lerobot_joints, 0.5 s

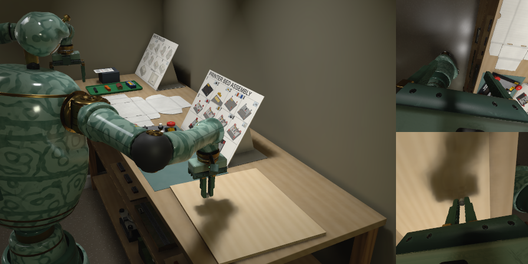R joints 93 115 -95 123 -121 92 -74, 270 -521 53, 1 0 -100, -82 57 0, 13. L joints 143 55 -118 108 149 -109 135, 463 286 239, 0 0 -100, 78 -62 0, 110. Torso joints 258. Base. Camera -618 -1026 720, 78 47 -41, 52 -85 1
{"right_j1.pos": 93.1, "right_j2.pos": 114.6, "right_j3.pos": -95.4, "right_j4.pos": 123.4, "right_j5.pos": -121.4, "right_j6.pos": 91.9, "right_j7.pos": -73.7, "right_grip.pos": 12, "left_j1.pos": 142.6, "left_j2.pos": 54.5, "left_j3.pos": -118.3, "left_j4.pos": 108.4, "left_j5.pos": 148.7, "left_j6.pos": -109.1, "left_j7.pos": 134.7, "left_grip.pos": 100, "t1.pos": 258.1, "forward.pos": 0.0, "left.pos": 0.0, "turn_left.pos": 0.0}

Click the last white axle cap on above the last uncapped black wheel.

{"right_j1.pos": 95.4, "right_j2.pos": 102.0, "right_j3.pos": -88.2, "right_j4.pos": 130.4, "right_j5.pos": -124.0, "right_j6.pos": 104.0, "right_j7.pos": -59.1, "right_grip.pos": 0, "left_j1.pos": 142.7, "left_j2.pos": 54.6, "left_j3.pos": -118.3, "left_j4.pos": 108.5, "left_j5.pos": 148.7, "left_j6.pos": -109.1, "left_j7.pos": 134.8, "left_grip.pos": 100, "t1.pos": 258.1, "forward.pos": 0.0, "left.pos": 0.2, "turn_left.pos": 0.0}
